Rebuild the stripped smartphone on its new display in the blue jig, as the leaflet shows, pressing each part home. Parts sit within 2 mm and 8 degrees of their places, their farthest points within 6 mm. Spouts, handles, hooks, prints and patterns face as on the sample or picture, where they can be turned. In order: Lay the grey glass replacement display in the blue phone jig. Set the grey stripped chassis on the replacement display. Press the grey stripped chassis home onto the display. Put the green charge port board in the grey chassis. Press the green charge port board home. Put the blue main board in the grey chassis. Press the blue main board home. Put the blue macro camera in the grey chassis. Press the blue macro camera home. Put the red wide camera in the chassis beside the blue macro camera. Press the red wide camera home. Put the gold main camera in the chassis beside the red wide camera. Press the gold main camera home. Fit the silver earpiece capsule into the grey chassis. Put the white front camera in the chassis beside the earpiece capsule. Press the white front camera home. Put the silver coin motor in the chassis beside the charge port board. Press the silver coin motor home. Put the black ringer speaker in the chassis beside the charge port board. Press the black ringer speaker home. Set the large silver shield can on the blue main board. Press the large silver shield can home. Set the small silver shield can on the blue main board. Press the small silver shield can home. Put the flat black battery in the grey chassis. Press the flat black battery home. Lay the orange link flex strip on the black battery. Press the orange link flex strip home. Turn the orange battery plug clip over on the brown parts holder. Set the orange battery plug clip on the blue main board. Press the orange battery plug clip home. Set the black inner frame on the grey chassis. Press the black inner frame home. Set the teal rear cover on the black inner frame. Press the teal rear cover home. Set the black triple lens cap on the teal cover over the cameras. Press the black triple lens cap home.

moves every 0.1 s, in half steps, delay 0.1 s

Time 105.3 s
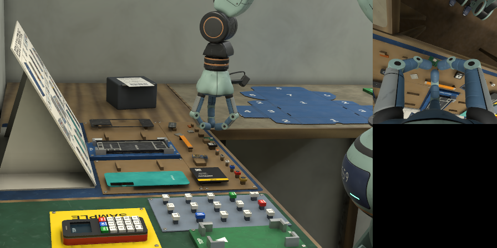C516 R521604614501600500505499400013t500485632i512507632m488507632e566469597

hold
R500500500
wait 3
R500506500
R500514500501498502500
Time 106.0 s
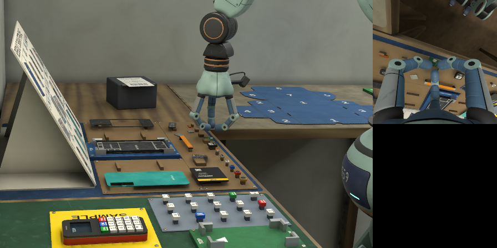C516 R521604614501600500505500400013t500485632i512507632m488507632e566469597

R498518501
R498518501
R499516498
R499514498
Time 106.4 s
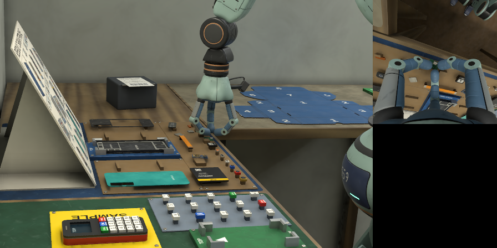C516 R521608614501600500505500400013t500485632i512507632m488507632e563471597

R500510500
hold
R500502500
hold
